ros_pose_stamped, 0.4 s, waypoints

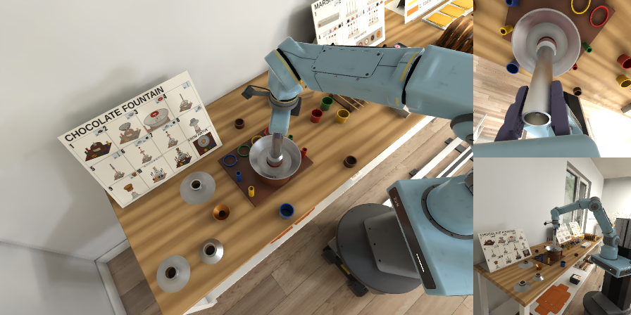R 561 -206 1036, 1 0 -100, -26 -97 0, 30. Camera 659 190 1555, 4 -50 -87, -100 4 -7
pose: {position: {x: 0.5614, y: -0.2056, z: 1.0357}, orientation: {x: 0.992, y: -0.129, z: 0.003, w: 0.001}}
gripper: {position: 0.0295}

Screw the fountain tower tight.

pose: {position: {x: 0.5600, y: -0.2054, z: 1.0347}, orientation: {x: 0.984, y: -0.180, z: 0.002, w: 0.000}}
gripper: {position: 0.0000}
